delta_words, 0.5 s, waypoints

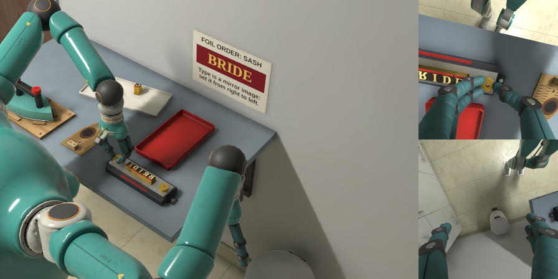R 57 987 734, 0 100 0, -61 0 80, 126, tips 0 -75 146, 12 74 147, -12 74 147. L -240 1152 1149, -1 100 0, -88 0 47, 12, tips 0 15 145, 12 -13 146, -12 -15 146. Base. Camera 1207, 2 68 73, 100 -3 0

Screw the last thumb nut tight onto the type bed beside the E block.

R right 0 L left 1 down 3 near 2 tipnear 1 cw 15 close 12t500495499i500503499m500504499 B500500500
